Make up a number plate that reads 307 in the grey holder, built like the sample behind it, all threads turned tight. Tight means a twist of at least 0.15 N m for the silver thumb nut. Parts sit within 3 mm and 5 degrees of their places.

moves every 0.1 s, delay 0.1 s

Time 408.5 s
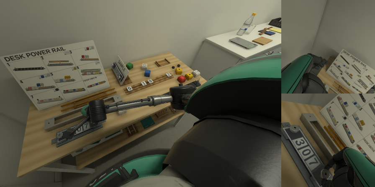C551 R442628305500600500421500561009t514529624i516562625m506545569r490541562l479541555e544588314 L380515258542557571591475466096t515512623i521394624m504394625r487393622l472396602e407523143 E466549

Rt500496500i499505500
Rt499496500i500505500
Rt495498500i505502500
Rt489502500i511498500
Rt486506500i514494500
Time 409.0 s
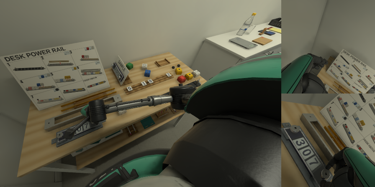C551 R442628305500600500421500561016t513525625i517567625m506545569r490541562l479541555e544588314 L380515258542557571591475466096t515512623i521394624m504394625r487393622l472396602e407523144 E466549

Rt489508500i510493500
Rt497509499i503492499
Rt505511499i496490498
Rt510512498i493487496
Rt511507500i494490497
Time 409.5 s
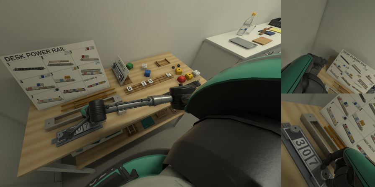C551 R442628305500600500421500561001t501536624i529558625m506545569r490541562l479541555e544588314 L380515258542557571591475466096t515512623i521394624m504394625r487393622l472396602e407523144 E466549

Ri495491497
Rt511506499i495491497
Rt511507498i494491496
Rt512508497i494491495
Rt512509497i494490496
